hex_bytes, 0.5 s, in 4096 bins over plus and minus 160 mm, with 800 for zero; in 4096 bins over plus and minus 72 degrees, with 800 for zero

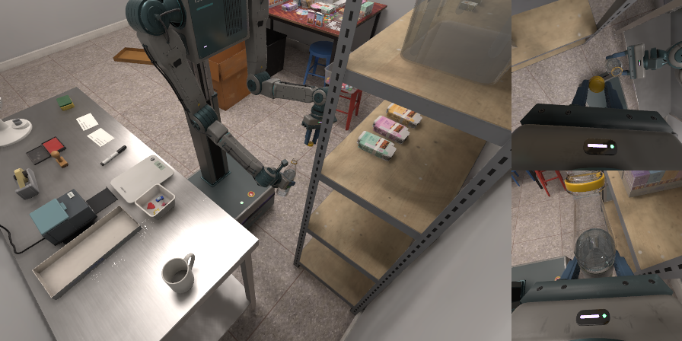R 129 1033 822, 54 69 48, 65 2 -76, 56. L 222 844 886, -16 95 -25, -91 -25 -35, 30. Camera 1740, -2 76 65, 100 3 0

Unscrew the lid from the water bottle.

7D58E220D74F88A88486ABB45C94518D383C849FFF
